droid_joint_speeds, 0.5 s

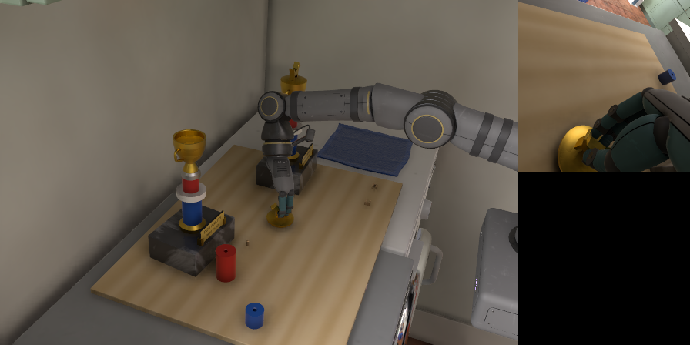R joints 2 73 -2 32 27 92 -125, 577 38 47, 6 -11 -99, -47 87 -12, 7, tips 13 28 104, 20 48 105, 5 49 104. Torso joints 578. Base. Camera 281 936 702, 31 -80 -52, -92 -39 4

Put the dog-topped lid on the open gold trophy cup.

[-0.11, -0.51, -0.17, 0.82, 0.31, -0.45, 0.24, 1.00, 0.000, -0.002, 0.001, 0.000, -0.002, -0.001, 0.001, -0.002, 0.000, 0.001, 0.000, 0.000, 0.000]
